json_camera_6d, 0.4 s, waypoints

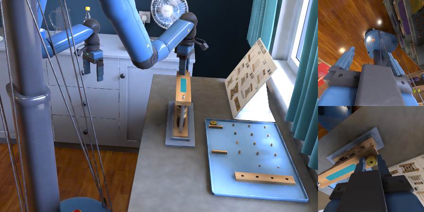R 111 -160 1652, -5 88 47, 37 -42 83, 37. L -303 -144 1707, -4 88 47, 68 37 -64, 94. Base. Camera 832, 4 -88 -47
{"right": {"position": [0.111, -0.160, 1.652], "rotation": [-0.930, -0.214, 0.301, 0.365, -0.424, 0.829], "gripper": 0.037}, "left": {"position": [-0.303, -0.144, 1.707], "rotation": [0.733, -0.291, 0.615, 0.679, 0.367, -0.636], "gripper": 0.094}, "base": [0.000, 0.000, 0.000]}

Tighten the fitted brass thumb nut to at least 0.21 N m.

{"right": {"position": [0.112, -0.160, 1.653], "rotation": [-0.949, 0.109, -0.297, -0.313, -0.461, 0.831], "gripper": 0.020}, "left": {"position": [-0.303, -0.144, 1.707], "rotation": [0.733, -0.291, 0.615, 0.679, 0.367, -0.636], "gripper": 0.094}, "base": [0.000, 0.000, 0.000]}
